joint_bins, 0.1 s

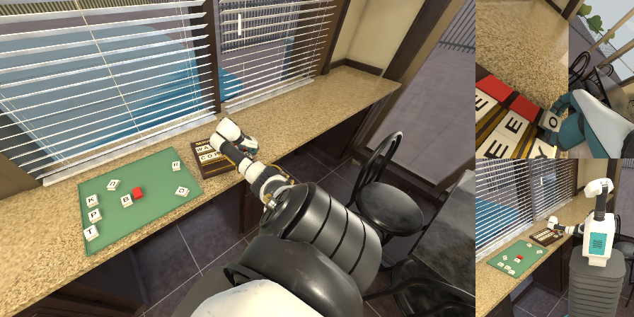R joints 21 38 62 0 -98 104, 358 -636 36, 0 1 -100, -54 -84 -1, 29, tips 15 25 124, 23 69 125, 6 69 125, -10 43 56, -22 42 51. Torso joints 442. Base. Head -56 46. Camera 36 -73 676, 39 -57 -72, -83 -56 0

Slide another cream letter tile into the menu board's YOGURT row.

128 128 127 128 129 128 38 128 128 128 128 128 128 128 128 128 128 128 128 128 128 128 128 128 128 128 128 128
